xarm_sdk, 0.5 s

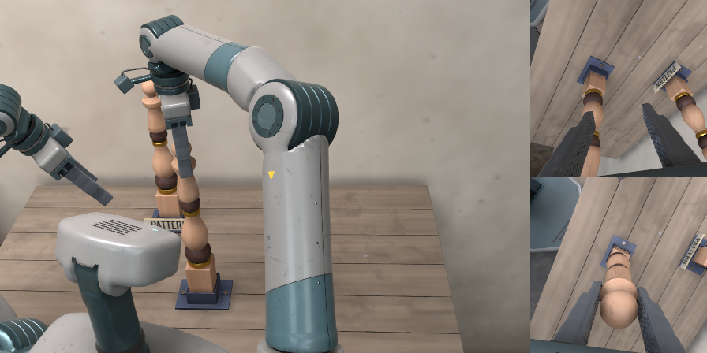R 522 136 365, 1 0 -100, 85 52 1, 45. L 441 291 331, 41 -29 -87, 59 81 0, 64. Base. Camera -401 -395 1075, 76 30 -58, 33 -94 -5
right.set_servo_cartesian([521.6, 136.2, 364.8, 179.7, 0.1, 121.7])
right.set_gripper_position(302)
left.set_servo_cartesian([441.0, 291.2, 331.3, 179.7, 30.0, 143.8])
left.set_gripper_position(425)
base.move(0.0, 0.0, 0.0)

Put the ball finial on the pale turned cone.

right.set_servo_cartesian([521.5, 137.1, 363.5, 180.3, 0.2, 121.5])
right.set_gripper_position(375)
left.set_servo_cartesian([440.8, 291.3, 331.2, 179.8, 30.0, 143.8])
